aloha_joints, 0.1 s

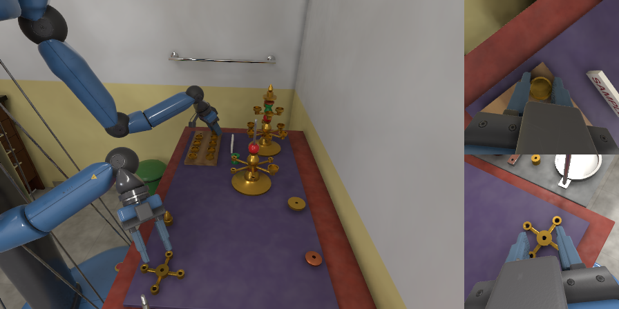R joints -18 -20 133 -43 -104 70, 349 -284 84, 27 -61 -74, -91 -40 0, 44. L joints 15 15 95 -6 -82 11, 598 378 44, 42 21 -88, 45 -89 0, 34. Torso joints 645. Base. Camera 430 -691 596, 19 82 -54, 98 -21 2
[0.265, 0.259, 1.659, -0.097, -1.437, 0.193, 0.37, -0.318, -0.341, 2.329, -0.755, -1.813, 1.216, 0.47, 0.645, 0.000, 0.000, 0.000]

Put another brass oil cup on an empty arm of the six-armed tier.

[0.264, 0.263, 1.671, -0.097, -1.454, 0.192, 0.00, -0.318, -0.341, 2.329, -0.755, -1.813, 1.216, 0.47, 0.646, 0.000, 0.000, 0.000]
